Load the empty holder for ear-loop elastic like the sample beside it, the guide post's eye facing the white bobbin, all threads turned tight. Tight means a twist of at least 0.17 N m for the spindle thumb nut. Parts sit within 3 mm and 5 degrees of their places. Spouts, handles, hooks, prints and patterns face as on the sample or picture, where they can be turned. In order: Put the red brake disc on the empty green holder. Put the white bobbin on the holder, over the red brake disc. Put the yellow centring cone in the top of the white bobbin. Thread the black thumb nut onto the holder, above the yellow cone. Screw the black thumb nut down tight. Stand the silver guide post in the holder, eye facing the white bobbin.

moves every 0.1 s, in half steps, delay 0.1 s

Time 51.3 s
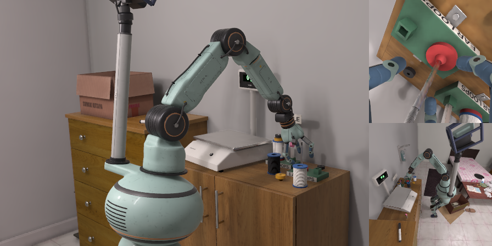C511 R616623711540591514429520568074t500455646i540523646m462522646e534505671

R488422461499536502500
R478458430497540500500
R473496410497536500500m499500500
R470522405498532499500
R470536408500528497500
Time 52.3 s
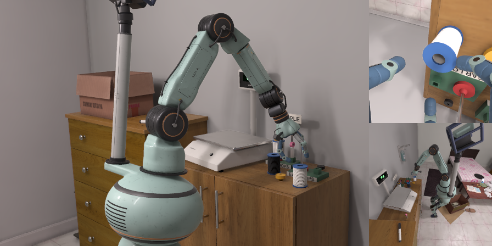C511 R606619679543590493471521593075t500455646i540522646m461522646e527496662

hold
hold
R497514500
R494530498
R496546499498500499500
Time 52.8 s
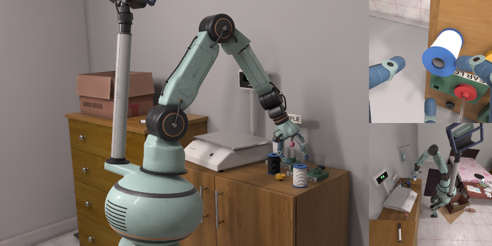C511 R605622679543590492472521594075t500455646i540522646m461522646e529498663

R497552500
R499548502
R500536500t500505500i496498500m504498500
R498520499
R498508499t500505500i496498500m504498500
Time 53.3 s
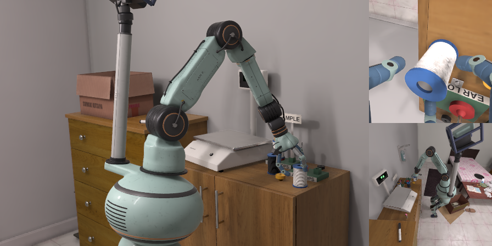C511 R605633679543590492472522593071t500457646i538522646m462522646e535504667

Rt500505500i496498500m504498500
R501502498t500505500i496498500m504498500
Rt500505500i496498500m504498500
R500502500t500505500i496498500m504498500
Rt500505500i496498500m501500500
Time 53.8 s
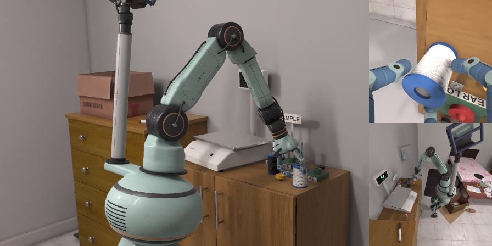C511 R605634678543590492472522593058t500465646i533519646m467519646e535504667

Rt500502500i496498500m499500500
Rt500499500i496498500
Ri496498500
Ri496498500
Rt500504499i497498499m504498499
Rt500511497i490494496m512493497
Rt500516495i483490493m520489494
Rt500517494i481489491m521488492
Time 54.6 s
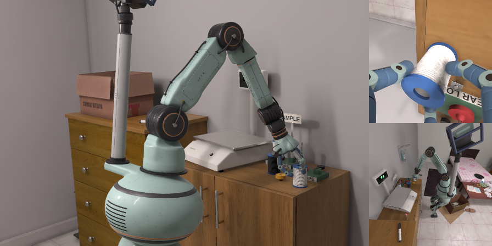C511 R605634678543590492472522593051t500467646i527515646m468518646e535504667

hold
Ri482490492m520487492
R500496500t500515495
R500484500
R500468500
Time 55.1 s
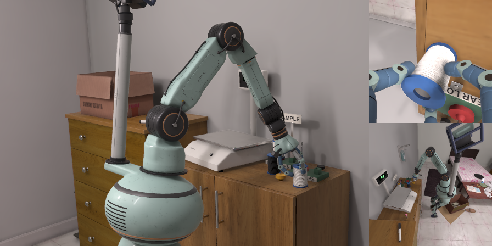C511 R605634678543590492472522593048t500468646i525514646m469518646e535504667

R502442501
R501422506500498500500i485493494m519485492
R502408517500494503500
R503404531500488503500
R509412549500478503500
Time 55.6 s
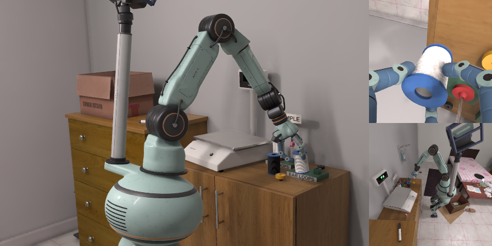C511 R605615681543590493469522593046t500469646i523512645m470519646e523494661

R514424564499472504500i485495494m519484492
R527434574499468504500
R537444578500468503500
R544452581502468501500m518484492
R547458581502468501500
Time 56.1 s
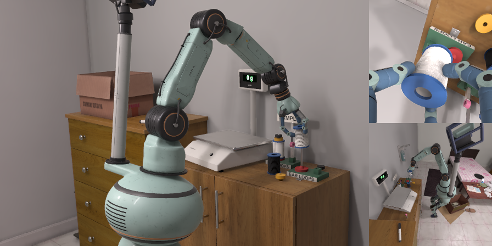C511 R612596699540592503445521581046t500469646i522513645m469518646e522494663

R547472575502470501500
R540492564503474500500
R527512543501482498500i487494495
R512524517
R502518504
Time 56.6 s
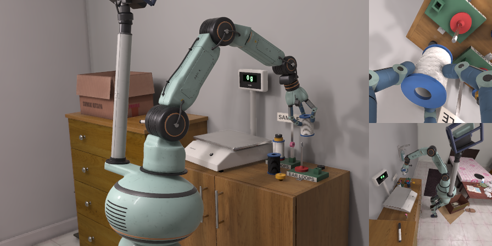C511 R621592716538592512429520567046t500469646i522513645m468518646e529500668

hold
hold
hold
R489500488499500504500
R479500478498500509500
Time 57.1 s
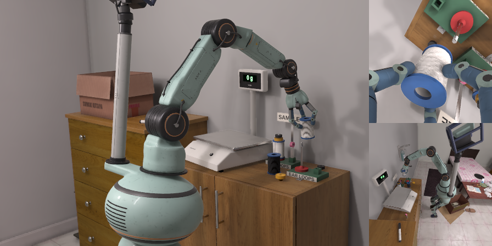C511 R621595716538592513428520567046t500469646i522513645m468518646e529500669

R473504473497500510500t500516494m518483491
R472510474495500512500
R480520483
R492530494499500504500i489494496m519484492
R500544497
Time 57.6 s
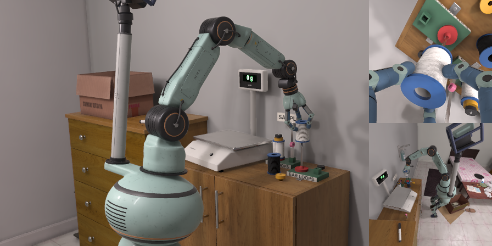C511 R615599710530595510427516566046t500469646i521513645m467517646e529500667

R501552498
R500562500
R499568502
R497570500
R498566499
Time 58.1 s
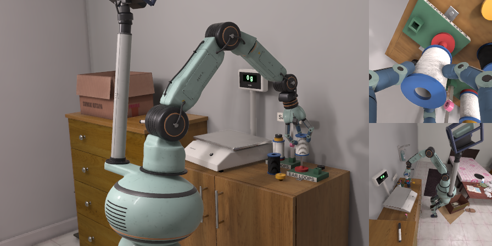C511 R615615710529595510427515566046t500469646i521513645m467517646e535506671

R500552500
R500538500t499512496i492496497m515488494
R498522499t500504499i497498499m505496499
R498508499t500499500i501500500m499500500
Rt500497500i503502500m498501500
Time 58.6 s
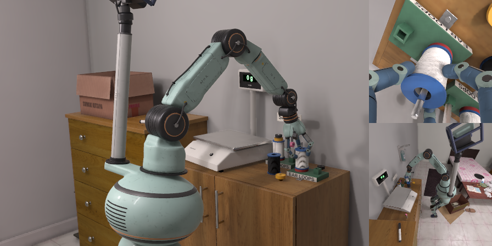C511 R615626710529595510427515566048t500468646i521514645m466518646e539510673

Rt500495500i505503500m496502500
Rt500485500i518510501m489507500
Rt500488500i516508501m490507500
Rm496504500
Rm502500500
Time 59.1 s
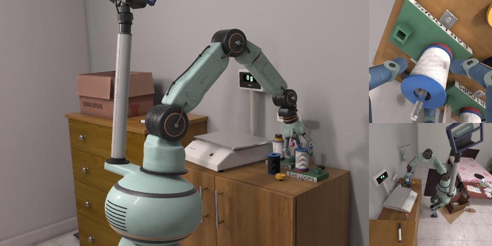C511 R615626710529595510427515566074t500455646i535521646m457523647e539510673

R500498500i503501500
R500486500
R498470499500498500500t500506500i495497500m505497500
R488452493496490502500t500512500i490494500m511494500
R473446480491482508500t500507500i494497500m507496500
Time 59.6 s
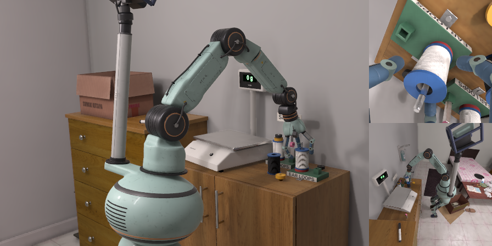C511 R615621710529595510426516565073t500456646i538522646m461522647e536507671

R451470465486466514500t500504500i494497499m507496499
R435508453482452519500t500503500i497498500m504498500
R430536452482444522500t500505499i493496499m507496498
R432552459484444523500t500502500i499499500m501499500
R448564475488450521500t500505499i493496498m508496498
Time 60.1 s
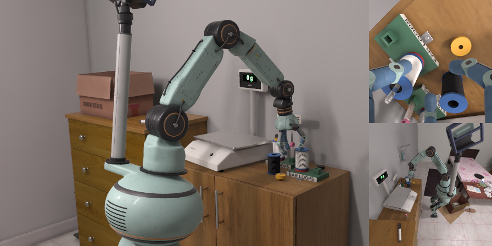C511 R599621699512599504405510529051t500466646i529517646m471517646e533503668

R465568489492458516500t500499501i502501501m498501501
R481556497495474512500
R492538501498488506500
R497520500
hold
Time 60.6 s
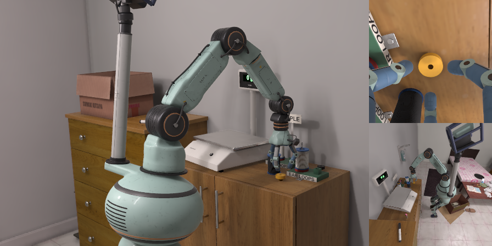C511 R592635697500600500400500502053t500465647i530517647m470517646e539509671

R500500500
hold
R500502500
R502512501
R502526501
R502532501
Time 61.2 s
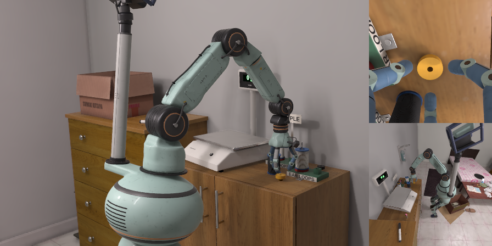C511 R592638697500600500400500502054t500465647i530517647m470517647e540511672

R500530500t500505500i496497500m504498500
R500520500
R500510500t500505500i495498500m504498500
R500504500t500505500i495498500m504498500
Rt500505500i495498500m504498500
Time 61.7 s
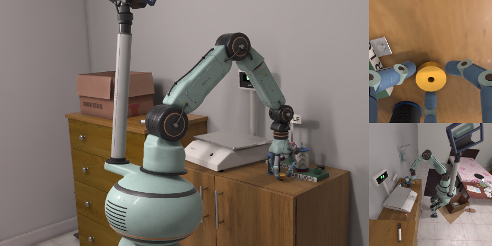C511 R592643697500600500400500502045t500470647i526515647m473516646e542513673

Rt500505500i496497500m504498500
Rt500503500i498499500m504498500
Rt500503499i496497499m504498499
Rt500507497i490494496m509495496
R500498500t500511495i485491493m513492493
R500488500m513492494
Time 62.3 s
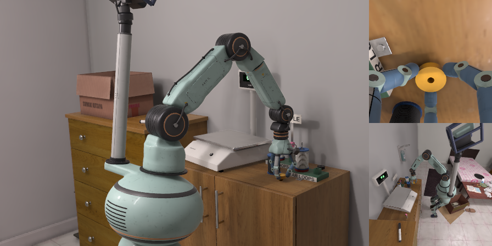C511 R592643697500600500400500502037t500474647i523513647m477514647e542513673

R500472500
R500450500
R503432503
R512420510
R523414516
